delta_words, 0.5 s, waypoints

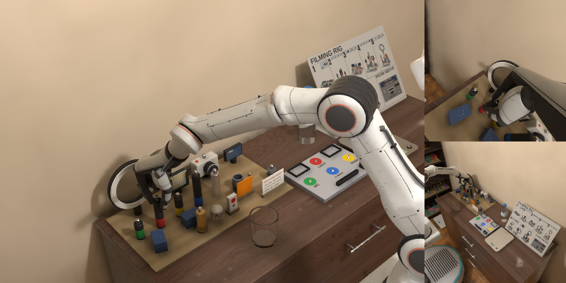R -222 957 1148, 0 100 0, -81 0 58, 10, tips 21 44 177, 22 89 178, 9 62 105, -14 57 94, -30 56 84. Base. Camera 1862, -4 55 83, 100 7 0

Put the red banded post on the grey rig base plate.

R right 0 close 10t502521493i504477492m500500494r500500495l501501495
